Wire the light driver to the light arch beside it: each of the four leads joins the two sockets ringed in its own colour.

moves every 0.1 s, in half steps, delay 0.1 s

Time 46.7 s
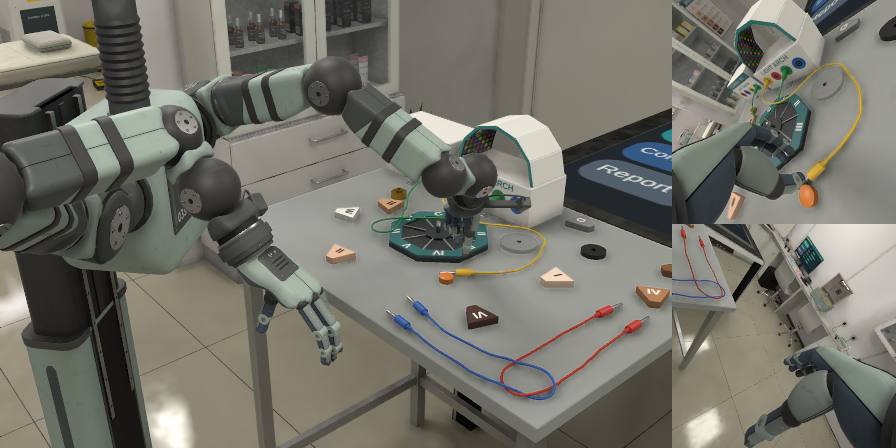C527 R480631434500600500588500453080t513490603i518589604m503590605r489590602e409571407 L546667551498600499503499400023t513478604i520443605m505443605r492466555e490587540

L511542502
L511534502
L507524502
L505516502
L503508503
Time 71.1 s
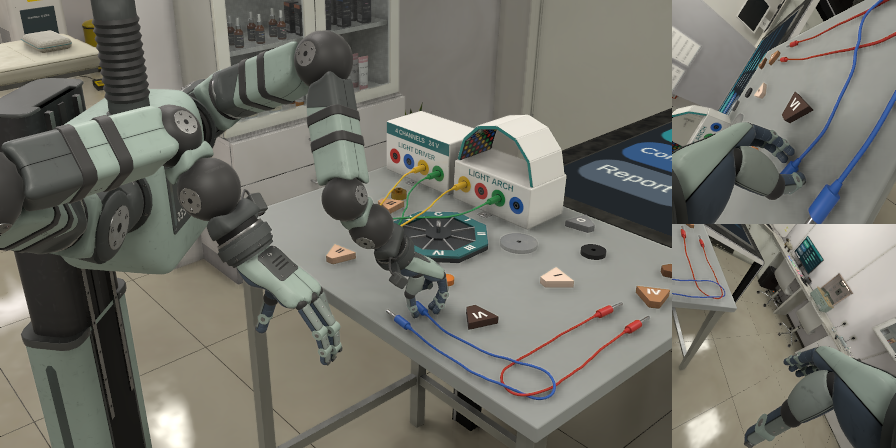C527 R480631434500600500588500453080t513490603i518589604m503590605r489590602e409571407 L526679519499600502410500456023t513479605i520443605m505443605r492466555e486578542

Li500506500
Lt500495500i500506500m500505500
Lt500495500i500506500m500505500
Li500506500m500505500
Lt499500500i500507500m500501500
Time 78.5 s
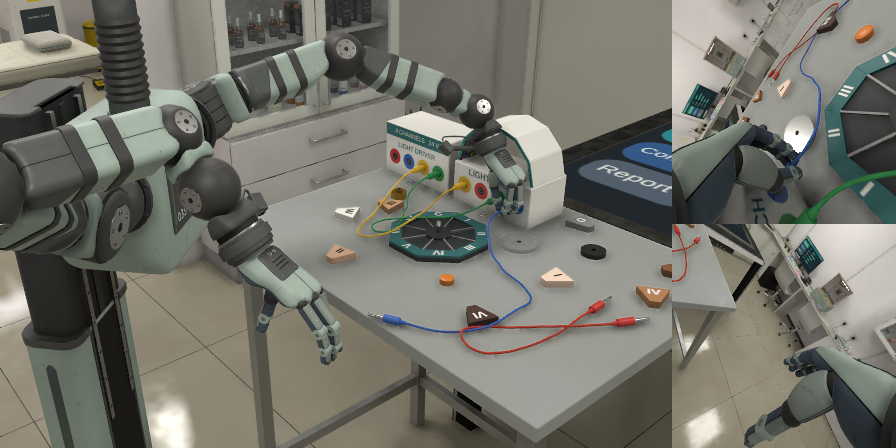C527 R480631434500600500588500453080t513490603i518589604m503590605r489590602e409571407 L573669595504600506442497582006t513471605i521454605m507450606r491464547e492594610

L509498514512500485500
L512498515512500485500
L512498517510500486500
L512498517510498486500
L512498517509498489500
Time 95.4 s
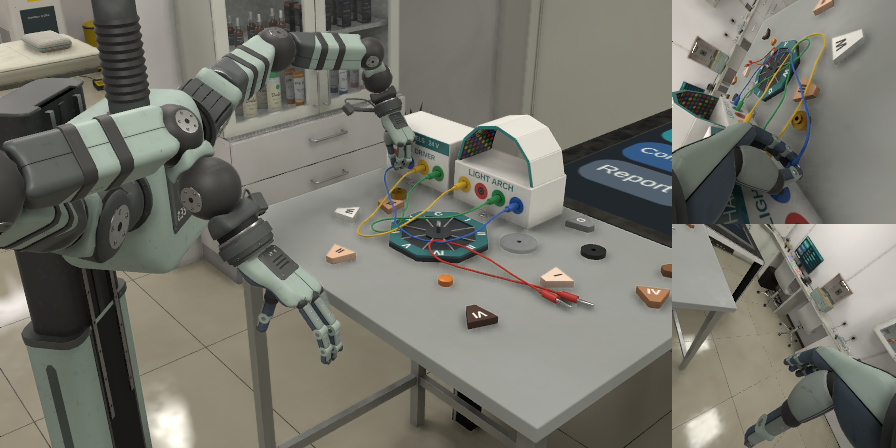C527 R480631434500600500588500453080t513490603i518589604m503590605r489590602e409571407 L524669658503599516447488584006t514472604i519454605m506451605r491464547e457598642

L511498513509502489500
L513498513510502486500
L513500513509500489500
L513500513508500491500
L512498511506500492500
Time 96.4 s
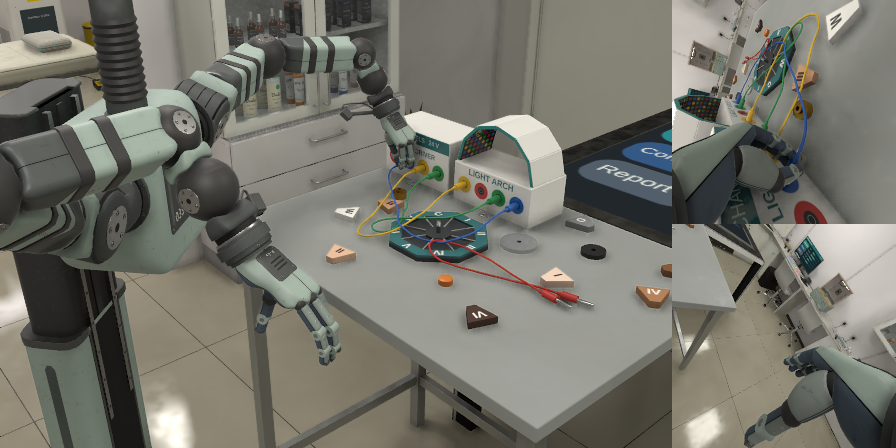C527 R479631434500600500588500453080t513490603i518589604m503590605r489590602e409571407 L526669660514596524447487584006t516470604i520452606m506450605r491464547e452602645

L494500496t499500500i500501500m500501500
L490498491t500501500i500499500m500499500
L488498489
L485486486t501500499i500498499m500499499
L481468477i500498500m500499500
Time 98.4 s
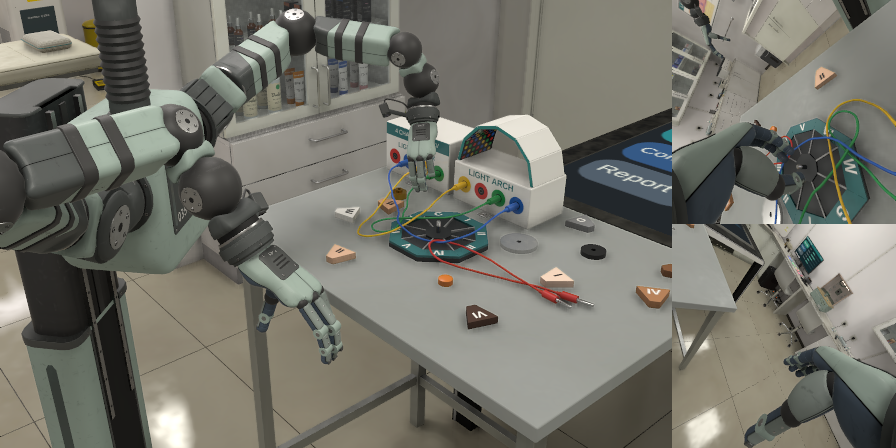C527 R480631434500600500588500453080t513490603i518589604m503590605r489590602e409571407 L532654594516599504523492597023t513478604i520443605m505443605r492466555e471586630

L514500406499534504500
L515504404499536504500
L515506404499536504500
L515508404500536506500e553492397
L515510404500534506500e545494391
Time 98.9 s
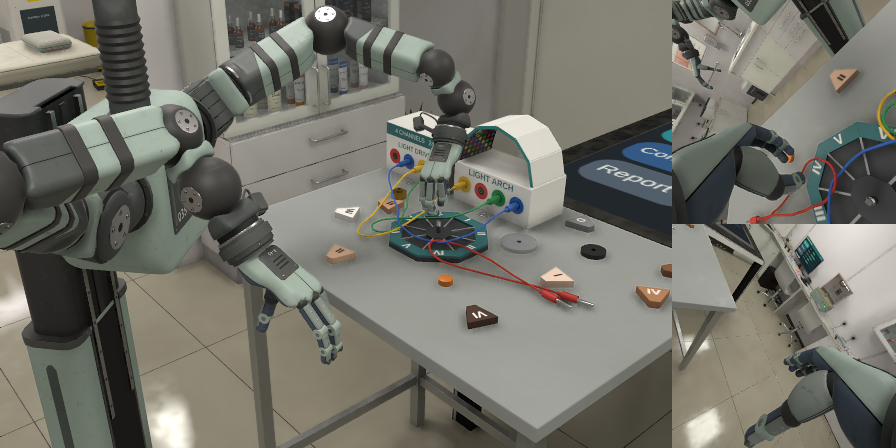C527 R480631434500600500588500453080t513490603i518589604m503590605r489590602e409571407 L537655568511599499554495584023t513478604i520443605m505443605r492466555e487581610

L514512406501534504500
L514512406501536504500
L516512410502534506500
L515514414502532506500
L511510427501528504500
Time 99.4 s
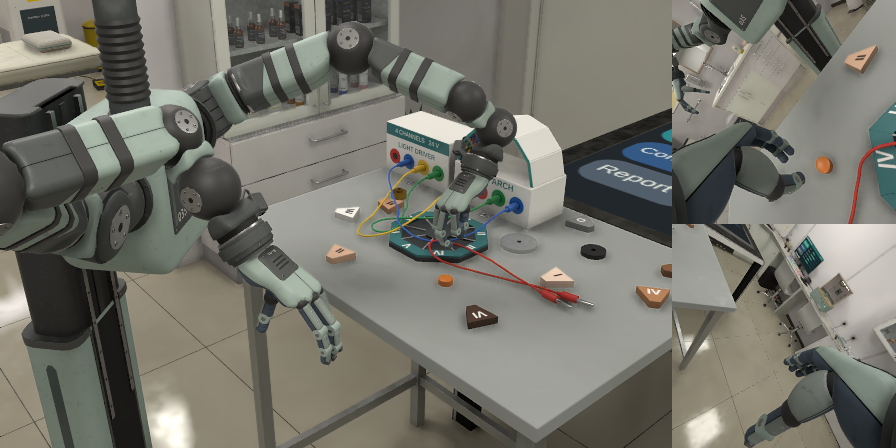C527 R480631434500600500588500453080t513490603i518589604m503590605r489590602e409571407 L541659543505600498579498562023t513478604i520443605m505443605r492466555e498584580

L506506445501520502500
L502504470500512500500
L499502490
hold
hold
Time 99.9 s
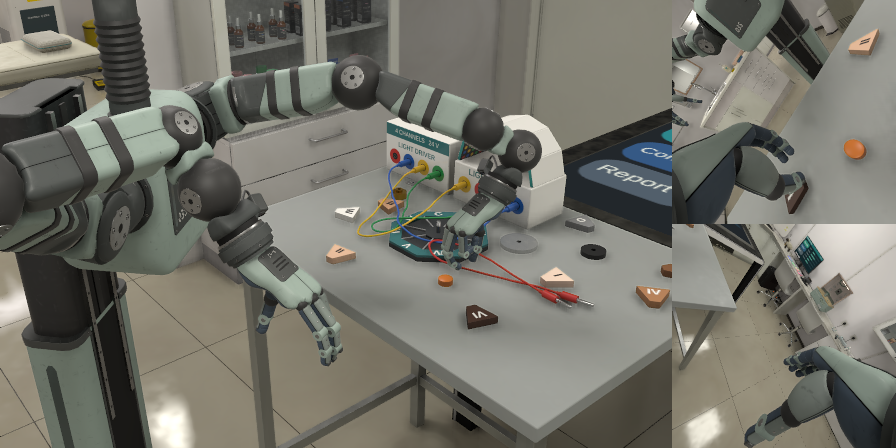C527 R480631434500600500588500453080t513490603i518589604m503590605r489590602e409571407 L543661530502600498588499548023t513478604i520443605m505443605r492466555e499593564

hold
L499498503
hold
B506497504
B516491510
B527485516
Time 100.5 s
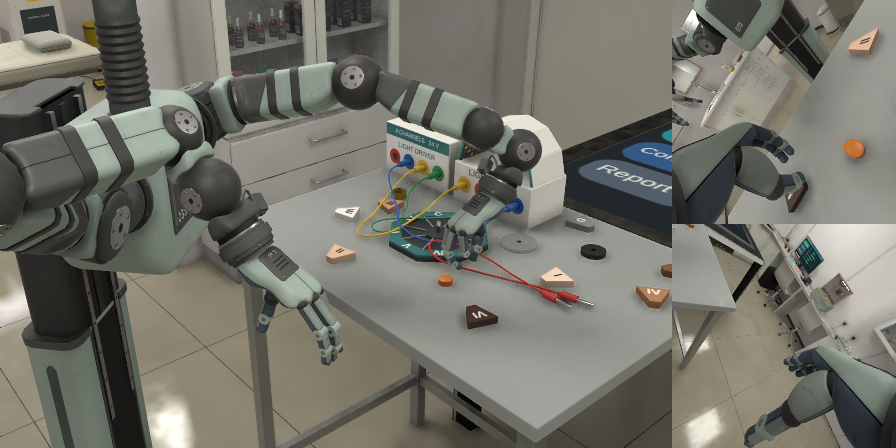C527 R480631434500600500588500453080t513490603i518589604m503590605r489590602e410571406 L543660530502600498587499548023t513478604i520443605m505443605r492466555e500593563

B537480521
B544476526
B548474529
B549473529
B548474528
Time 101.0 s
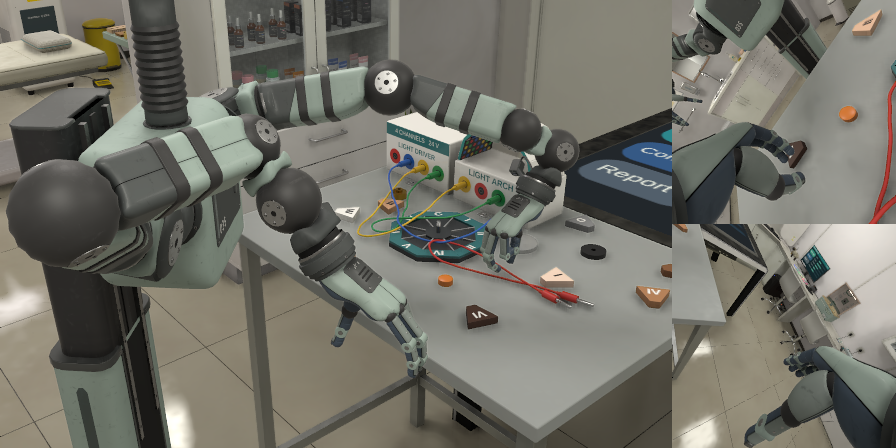C527 R506632426500600500592500461080t513490603i518589604m503590605r489590602e438571394 L561661527502600498583499556023t513478604i520443605m505443605r492466555e514594557

B544477526
B537481522
B527485517
B516491510
hold
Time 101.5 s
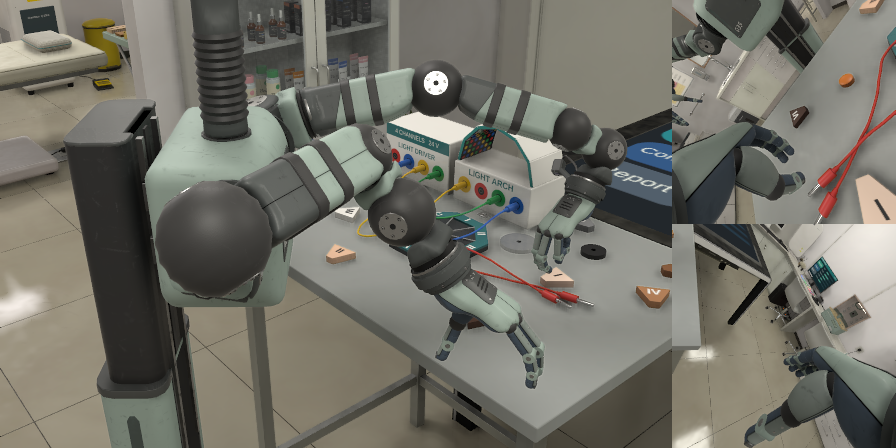C527 R535632421499600500595501469080t513490603i518589604m503590605r489590602e468571382 L581661527502600498578499563023t513478604i520443605m505443605r492466555e530593553

hold
hold
hold
hold
hold
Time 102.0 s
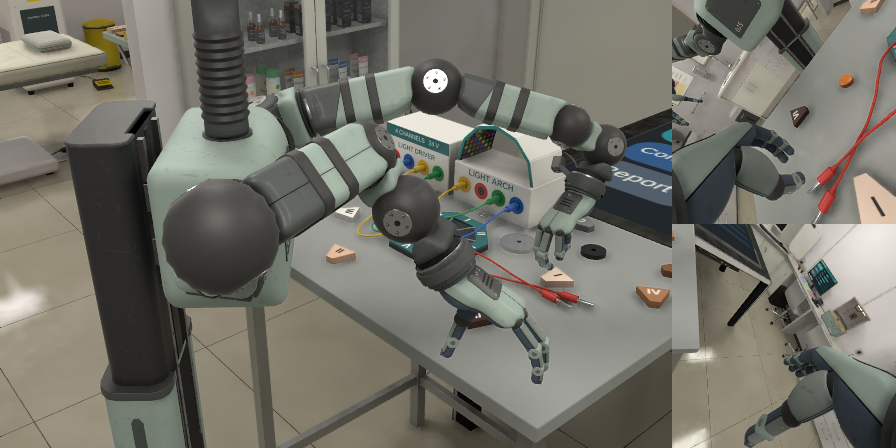C527 R535631422500600500595500470080t513490603i518589604m503590605r489590602e470571382 L580660527503600498578499563023t513478604i520443605m505443605r492466555e531593552

hold
hold
hold
hold
L495514504500502500500
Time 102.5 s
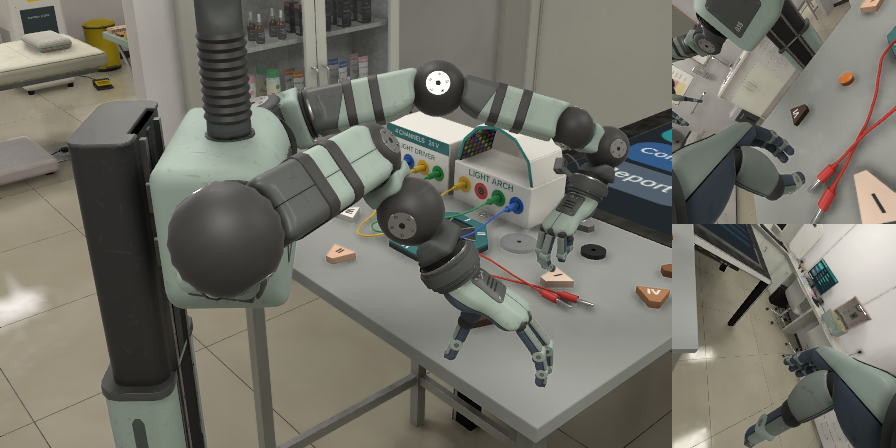C527 R535631421500600500595500470080t513490603i518589604m503590605r489590602e470571382 L581660527503600498578499563023t513478604i520443605m505443605r492466555e531593552

L493530504500504500500
L492536507498504501500
L490538508498504501500
L492538507500504500500
L492536507500504500500
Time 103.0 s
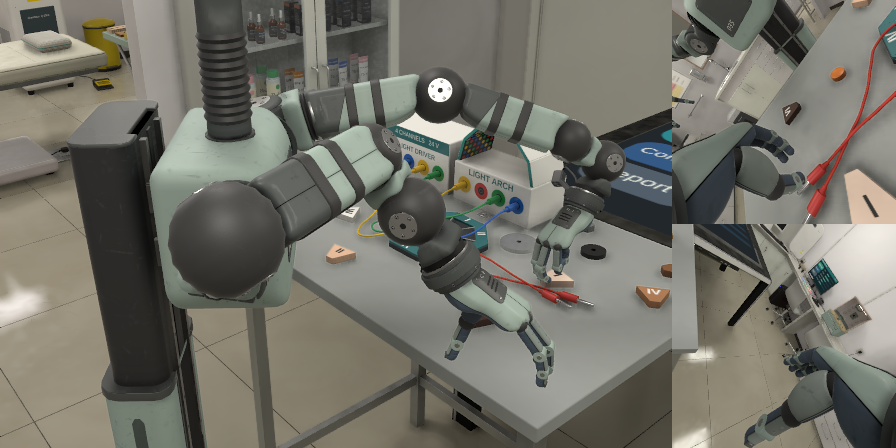C527 R536631421500600500595500470080t513490603i518589604m503590605r489590602e471571382 L580668528502600498579500561023t513478604i520443605m505443605r492466555e532596553

L491530505
L491528505
L491524505
L489518506e499506511
L491512505
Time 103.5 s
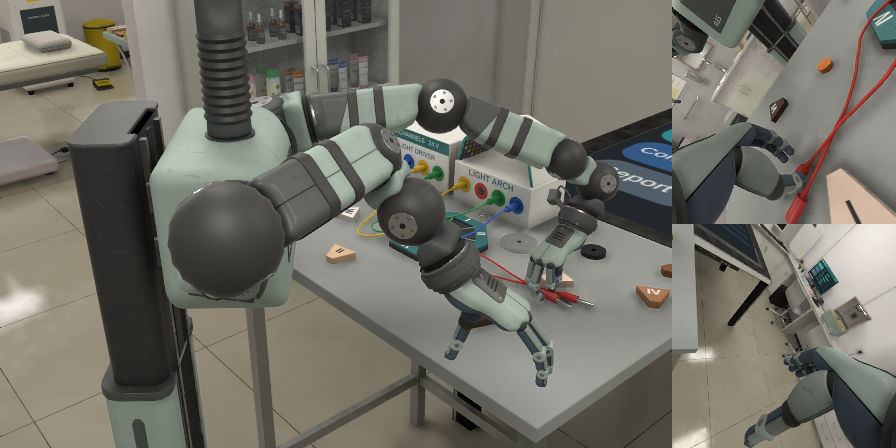C527 R536631421500600500595500470080t513490603i518589604m503590605r489590602e471571382 L578676529502600498580500559023t513478604i520443605m505443605r492466555e533601553

L494506506
L496502506
L495502504
hold
hold
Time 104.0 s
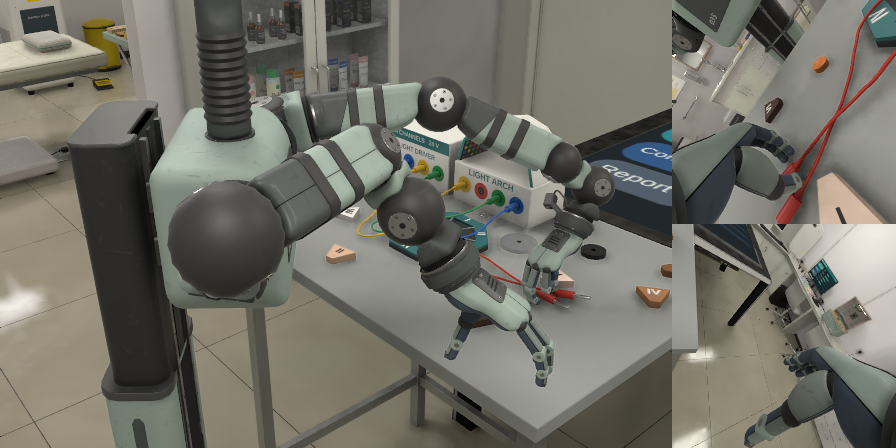C527 R536631421500600500595500470080t513490603i518589604m503590605r489590602e471571382 L577678530502600498580500559023t513478604i520443605m505443605r492466555e533601555

hold
Li501500500
hold
L499500503t500499500i501502500m500503500
L502500506t500496500i500504500m500505500
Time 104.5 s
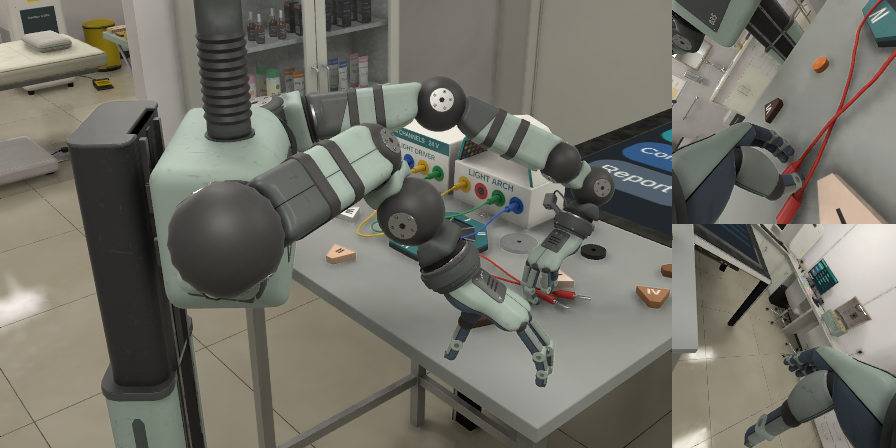C527 R536631421500600500595500470080t513490603i518589604m503590605r489590602e471571382 L577678530502600498580500559022t513478604i520443605m505443605r492466555e533601555

L502502506m500505500
Li499505500m500506500
Lt500497500i500505500m500506500
L499502503t500497501i500505500m500506500
Lt500501501i500506500m500501500
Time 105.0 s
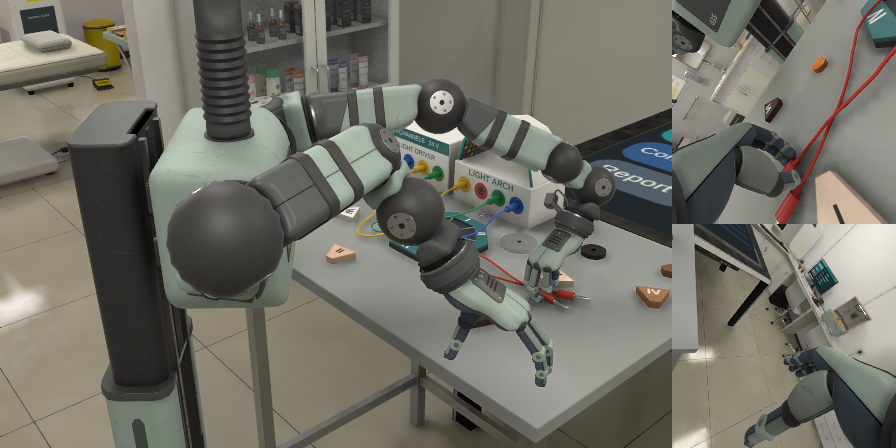C527 R535631421500600500595500470080t513490603i518589604m503590605r489590602e471571382 L578678530502600498580500560013t513474604i520448605m505450606r492466555e533602555

Lt500502500i500506500m500500499
Li500506500
Li500506499
Li500507499
Lt500498500i499503499
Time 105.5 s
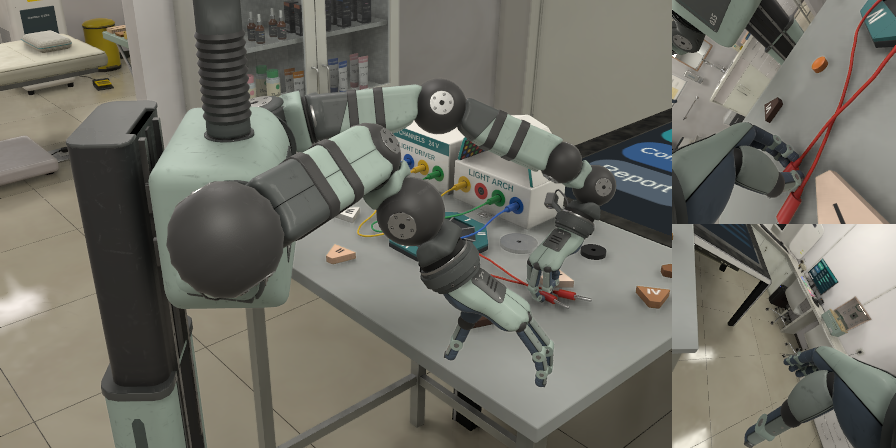C527 R535631421500600500595500470080t513490603i518589604m503590605r489590602e471571382 L578678530502600498580500560011t513476605i521455606m505451605r492466555e533602555

L497498503t500493499i499503499m500502500r500500499
L497482503t501488497i498504498m500505498r500500498
L494462506500496500500t502485496i498505498m500506498
L485444518500486500500t502488497m500504498r500500497
L474436530500474500500
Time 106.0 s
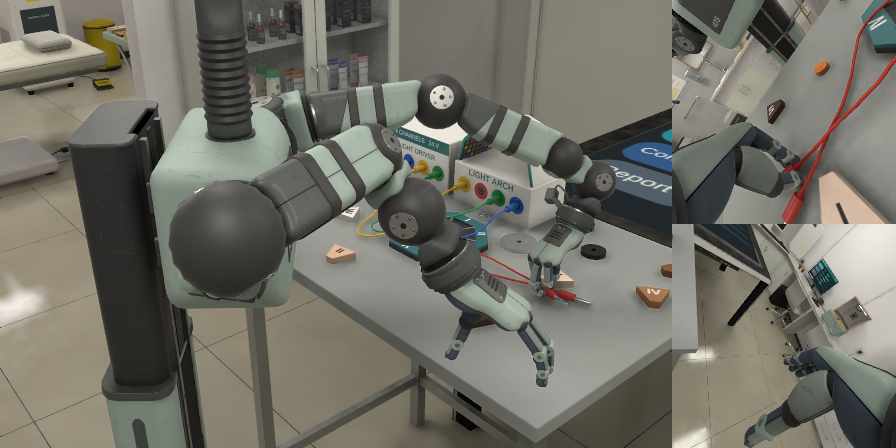C527 R536631421500600500595500470080t513490603i518589604m503590605r489590602e471571382 L578675531502600498580500560008t511476605i520459605m506452605r492466554e532598556

L468434541500466500500m499503499r500500498
L465436546500464500500r500500498
L464440550500462500500
L463444553500462500500t502487497m500504498r500500498
L463452557500462500500r500499498
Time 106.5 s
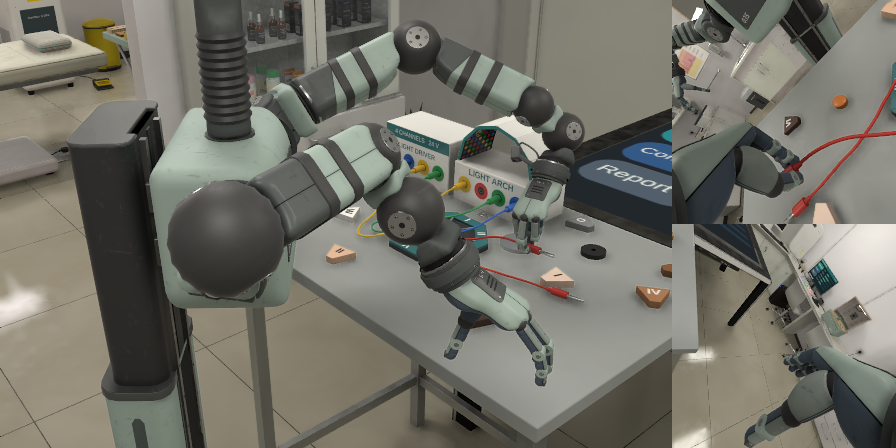C527 R535631421500600500595500470080t513490603i518589604m503590605r489590602e471571382 L570658541503600499558499581008t511476605i519459605m505453605r492466551e522580576

L463458564500462500500t503486496i499505498m500505498r500499498
L465466569500462500500t503485496r500499498
L467474575501462502500
L469482576501464502500r500499499e441502561
L472488577500464500500t503484496i499506498m499506498r500499499
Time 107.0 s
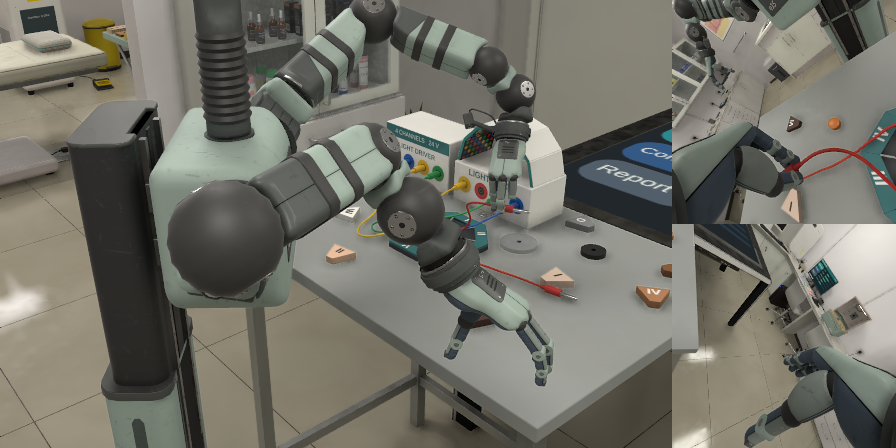C527 R535631421500600500595500470080t513490603i518589604m503590605r489590602e471571382 L561648558503600500526499596007t511476605i520459605m505453605r492465548e505573596

L472494577502462499500
L472498579503462501500
L474500579503464501500
L477502580502462499500
L479506579500462500500
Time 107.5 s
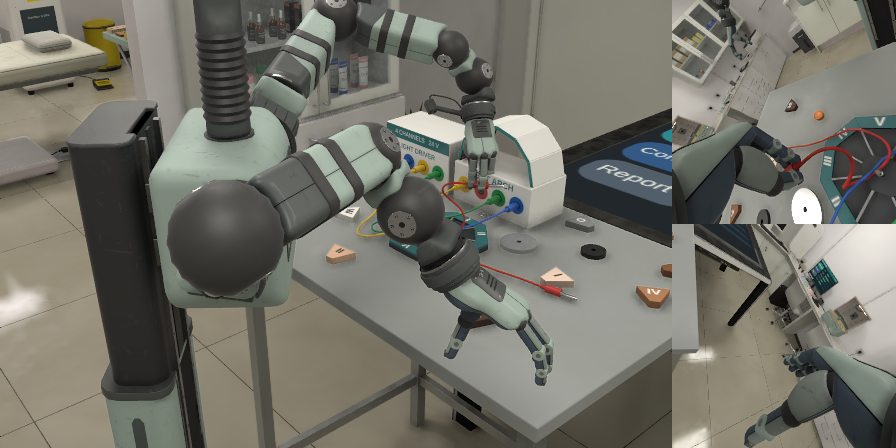C527 R535631422500600500595500470080t513490603i518589604m503590605r489590602e471571382 L554647580503600502492498600007t511476605i521459605m505453606r492464547e488575610

L478512577500462500500
L482518576503462501500e459536529
L487528572503464501500
L496544563503464501500
L504558549502466499500
